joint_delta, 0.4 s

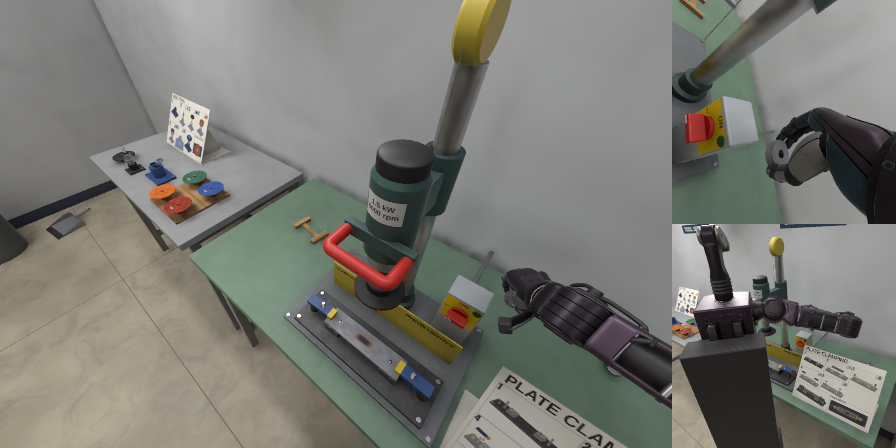R joints -29 71 13 128 21 -64 44, 399 -403 294, 10 -34 -94, 98 -10 14, 29, tips 13 19 104, 20 61 106, 5 61 105, -8 34 48, -18 34 44. Torso joints 925. Base. Camera 132 -10 789, 72 -6 -69, -8 -100 0

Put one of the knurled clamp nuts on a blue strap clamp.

R495499506493503508496485t501515496i499492499m500492498r500500500l500500500 B495603500
